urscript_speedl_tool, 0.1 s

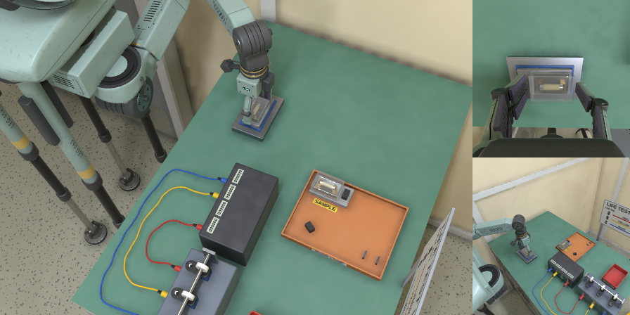R -24 1055 773, 0 100 0, -45 0 -89, 80. Base. Camera 1118, -6 86 51, 100 7 0

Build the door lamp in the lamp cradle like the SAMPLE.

speedl(in_tool([0.000, 0.000, -0.051, 0.00, 0.00, 0.00]), a=5)
rq_move(84)
set_base([0.000, 0.000, 0.00])
